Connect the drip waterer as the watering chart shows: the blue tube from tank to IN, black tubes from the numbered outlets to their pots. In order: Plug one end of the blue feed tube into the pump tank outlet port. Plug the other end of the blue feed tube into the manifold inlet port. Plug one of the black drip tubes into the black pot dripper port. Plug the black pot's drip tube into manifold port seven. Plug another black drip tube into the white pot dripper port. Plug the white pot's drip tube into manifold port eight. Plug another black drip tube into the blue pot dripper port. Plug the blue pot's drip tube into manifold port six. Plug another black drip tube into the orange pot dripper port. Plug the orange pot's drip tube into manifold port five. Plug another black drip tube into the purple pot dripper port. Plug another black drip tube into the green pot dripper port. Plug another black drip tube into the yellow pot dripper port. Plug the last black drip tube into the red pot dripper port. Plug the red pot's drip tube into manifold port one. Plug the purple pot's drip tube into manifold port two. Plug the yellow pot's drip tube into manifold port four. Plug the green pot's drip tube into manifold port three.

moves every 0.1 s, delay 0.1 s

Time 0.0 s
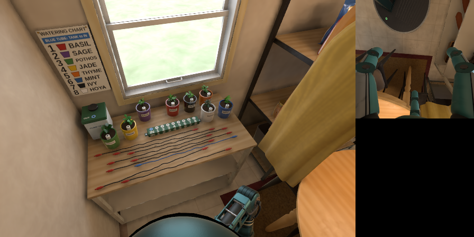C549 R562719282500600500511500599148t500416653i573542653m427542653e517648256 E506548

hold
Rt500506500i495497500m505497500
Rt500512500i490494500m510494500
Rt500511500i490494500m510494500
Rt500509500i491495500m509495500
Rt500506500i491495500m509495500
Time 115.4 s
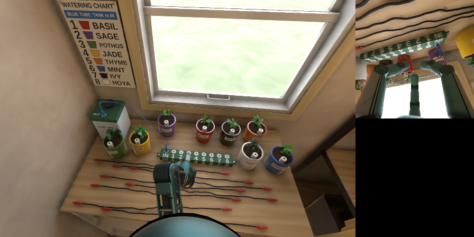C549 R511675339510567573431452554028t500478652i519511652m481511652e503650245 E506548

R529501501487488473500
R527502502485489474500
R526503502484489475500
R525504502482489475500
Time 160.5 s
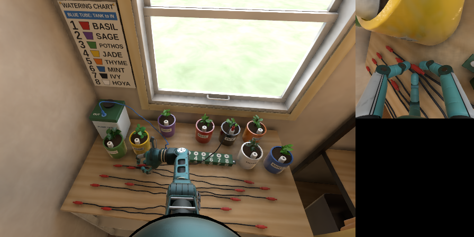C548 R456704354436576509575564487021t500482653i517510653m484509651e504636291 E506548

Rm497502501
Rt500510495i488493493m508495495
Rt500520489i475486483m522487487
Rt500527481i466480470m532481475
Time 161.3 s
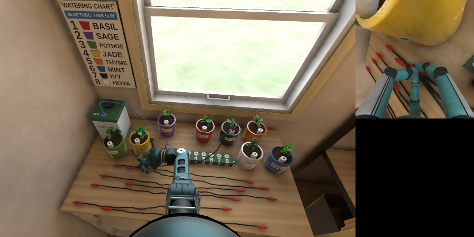C548 R456704353436576509575565487000t500500645i509505651m489506650e504636291 E506548

hold
hold
Ri468482472m531482474
R499504501
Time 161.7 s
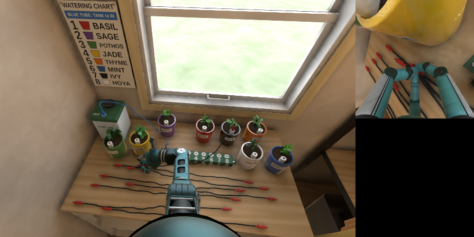C548 R456704353436576510575565487000t500500645i509505651m489506650e504636291 E506548

hold
hold
hold
Rt500494502i469482473m531482475
Rt500491503
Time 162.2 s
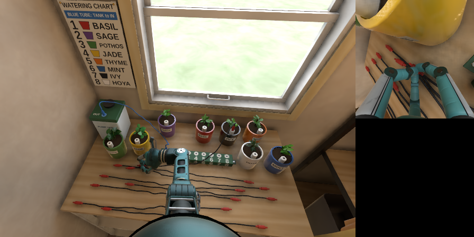C549 R456704353436576510575564487000t500500645i509505651m489506650e504636290 E506548

hold
Rt500499500
Rt500503499
Rm531482474
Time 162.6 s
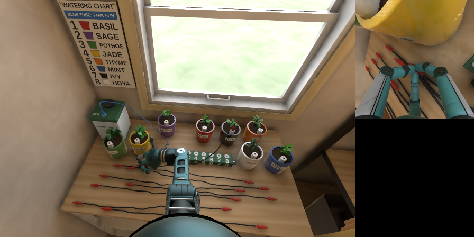C549 R456704353436577510575564487004t500493648i509505651m489507651e504636290 E506548

hold
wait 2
R499500502
R500494502
R502486499
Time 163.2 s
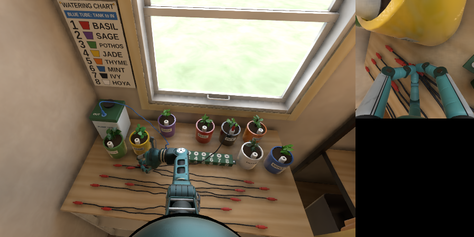C549 R456704353437577510576564487003t500495647i509505651m489507651e504636289 E506548

R505478494501499500500
R509472482502495501500
R514468472504492500500
R519466466505491499500
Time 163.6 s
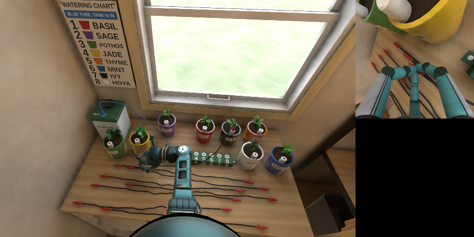C549 R459694348436577509576564492003t500495647i509505651m489507651e505641281 E506548

R523466466507492497500
R528467468510494494500
R533468472513495491500
R538472479517498488500
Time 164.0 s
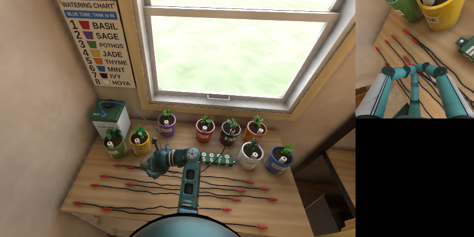C549 R469680335441579513581559507003t500495647i509505651m489507651e506647265 E506548

R542476487521500484500
R544482496523502481500
R545486503523503480500
R544490508523503479500
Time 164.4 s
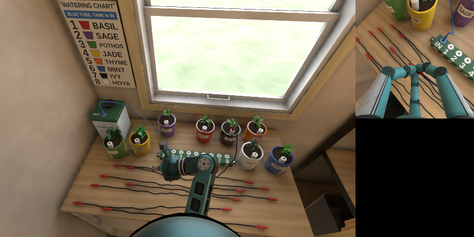C549 R487671332461583539592534521003t500495647i509505651m489507651e506649254 E506548

R544492511522502478500
R544494513520500477500
R544496514518497475500
R542497514516495474500
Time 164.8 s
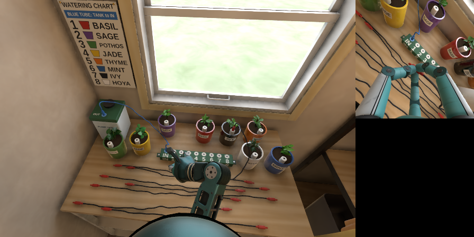C549 R507668337486576564597497524003t500495647i509505651m489507651e506650249 E506548

R541498514514494474500
R540499514512492474500
R539501514509490474500
R538503514506488474500
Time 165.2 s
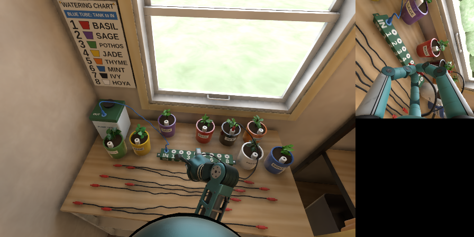C549 R524667343505563578585457530003t500495647i509505651m489506651e507650250 E506548

R538504514503487474500
R537507514500485474500
R536510515498484475500
R535516517495483477500
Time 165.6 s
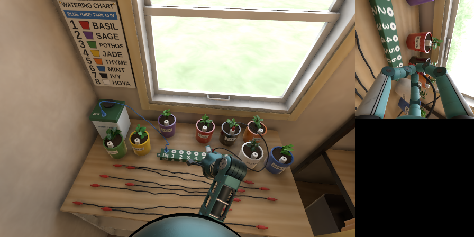C549 R541669349511557581556429543003t500495647i509505651m489506651e511649256 E506548

R533521519492483479500
R527528521492485484500
R519533521494489488500
R511534518497494492500
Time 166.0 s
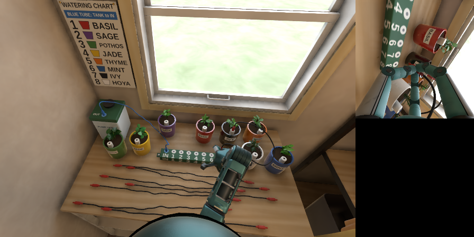C549 R553679357508562578524423559003t500495647i509505651m489507651e518645267 E506548

R505530513499497495500
R501523506
R499516501
R499509499
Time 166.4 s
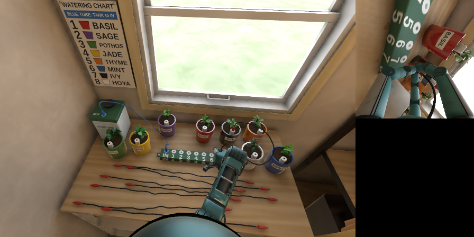C549 R556691362508563578516422561003t500495647i509505651m489507651e520643271 E506548

hold
hold
hold
hold
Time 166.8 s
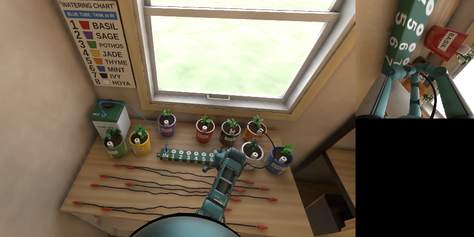C549 R555692361508563577516422561003t500495647i509505651m489507651e520644271 E506548

hold
hold
R500501499499501502500
R499502498499502503500
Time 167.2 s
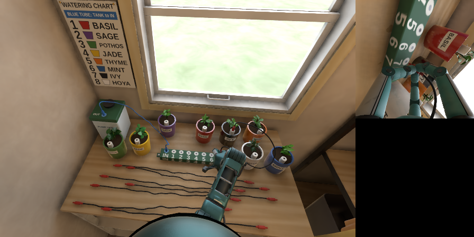C549 R555692361508563577517423561003t500495647i509505651m489507651e520644271 E506548

R500504498
R500507499
R500508500
R500508500
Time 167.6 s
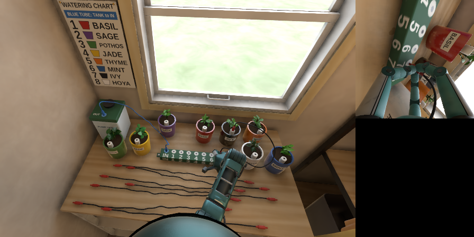C549 R555694361508564577519423561002t500495647i509505651m489506650e520644271 E506548

hold
hold
hold
hold
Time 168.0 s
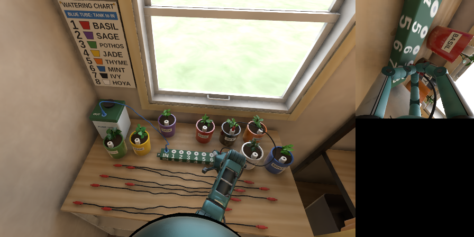C549 R556695361508563577519423561002t500495647i509505651m489506650e520644271 E506548

hold
R499508500
R499512500
R499515499
R499517499t500505497
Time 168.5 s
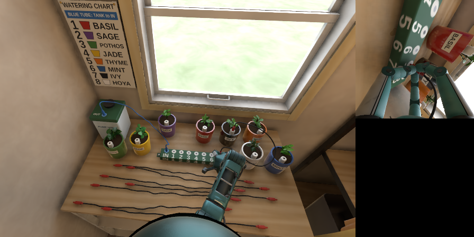C548 R556696362508562578519422560002t500495647i509505651m489506650e520644272 E506548

hold
R499515500t500508496
Rt500504498
Rt500502499
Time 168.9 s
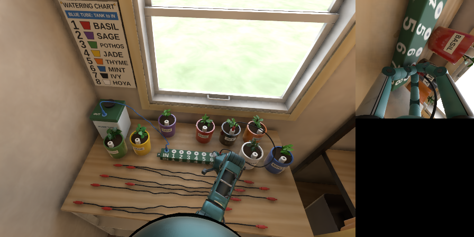C548 R556697362508562578519422560001t500496646i509505651m489506650e520644272 E506548

Rt500501499
hold
hold
hold
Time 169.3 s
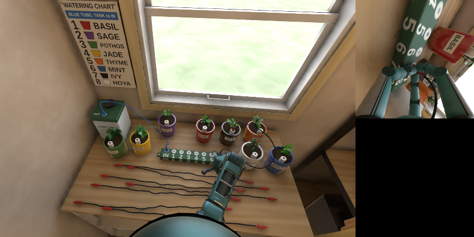C548 R556697362508562578519422560002t500496647i509505651m489506650e520644272 E506548

hold
R500509501t500501500i483490489m517490489
R500506501t500500501i499500500m501500500
R500504501t500499500i501500500m499500500
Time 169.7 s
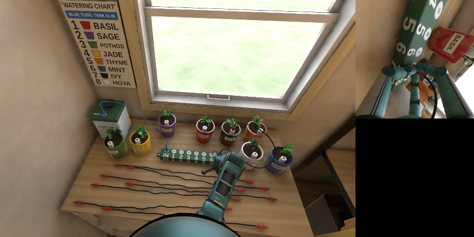C548 R556697362508562578519422560002t500496647i509505651m489506650e520644272 E506548

R500502502t500498500i501501500m499501500
R500499503t500497500i501501500m498501500
R500499501t500496500i502501500m498501500
R500498498t500488503i508504501m493504501
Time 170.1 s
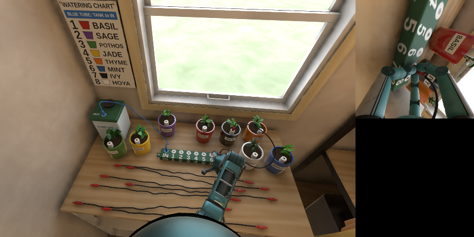C549 R555697360508564577519424561006t500494647i511506651m487507650e520644271 E506548

R499496494t500484505i509505501m491505502
R498493487t500482506i508505501m493504502
R498489482t500484505i503502501m498501501
R498484478t500486504m501499500
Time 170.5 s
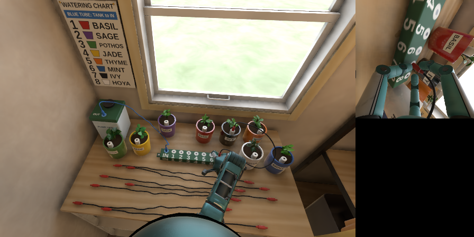C549 R555695358508563577519423561025t500483650i519511652m480512652e519645268 E506548

R497478475t500491502
R499469469500499497500t500503500
R501462463500496493500t500507499
R508461461499493485500t500508499
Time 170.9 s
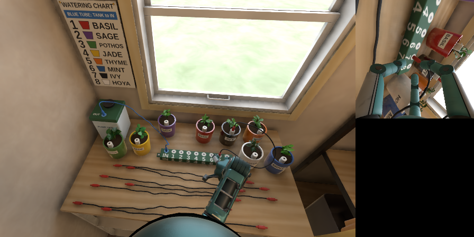C549 R554686347508564577518423562034t500470654i520511653m480511652e515647260 E506548

R513463461497490477500
R517469463493488473500
R519476465489488472500
R520484468484490473500
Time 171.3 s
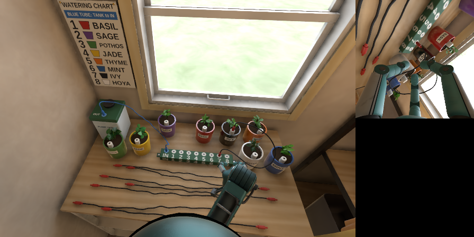C549 R559671331516564575488426566029t500478653i520511653m481511652e510649253 E506548

R520490470480491475500
R520495474477492478500
R520500478475493480500
R519504485473493482500
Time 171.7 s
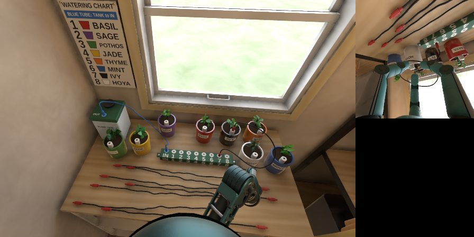C549 R568666318531574560456455578029t500478653i520511653m481511652e509650251 E506548

R517506490471493483500
R514508495471492485500
R511510500471491487500
R508513505470490488500
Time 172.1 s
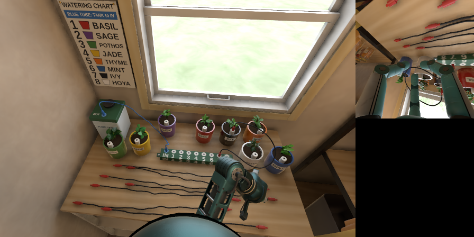C549 R575669312544583533441500581029t500478653i520511653m481511652e510649256 E506548

R506514510470489488500
R503515515471487489500
R501517519472486491500
R499519523473485492500
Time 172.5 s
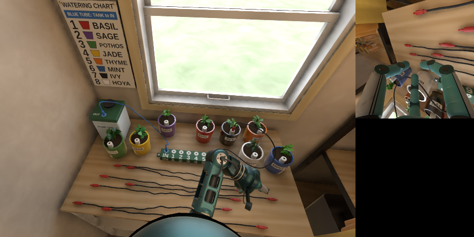C549 R578674315556583504433542561029t500478653i520511653m481511652e511647263 E506548

R497522527475483492500
R494525529479483494500
R494526529484484496500
R496525525490487498500
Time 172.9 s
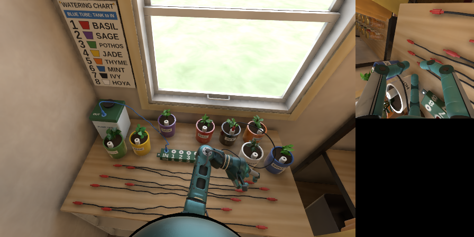C549 R577683325566575489429566525029t500478653i520511653m481511652e511644273 E506548

R497524518495491499500
R500519508
R502514501
R503507498
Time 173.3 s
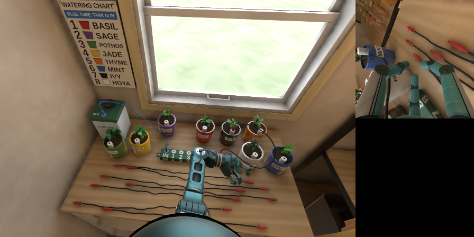C549 R576692333569572490429570508029t500478653i520511653m481511652e511642279 E506548

hold
hold
hold
R500503500
